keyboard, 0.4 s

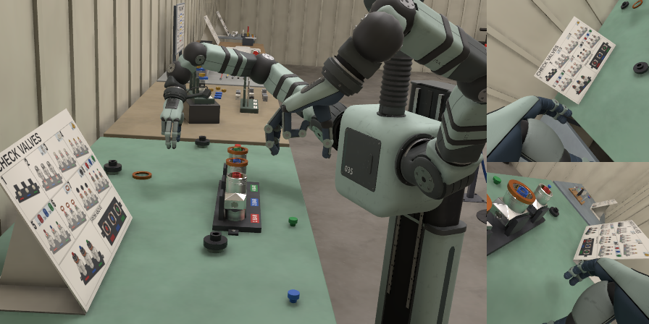R -167 414 1527, 1 100 -2, -12 -2 -99, 65, tips 12 0 104, 20 78 105, 5 78 105, -9 34 55. L 101 232 850, 1 100 0, 98 -1 -18, 66, tips 13 0 105, 20 -79 106, 5 -78 106, -8 -34 55. Base. Camera 547, 2 29 96, 100 -5 0

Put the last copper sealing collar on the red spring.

R> a75 f50 w54 i1 e6 x1 L> x1
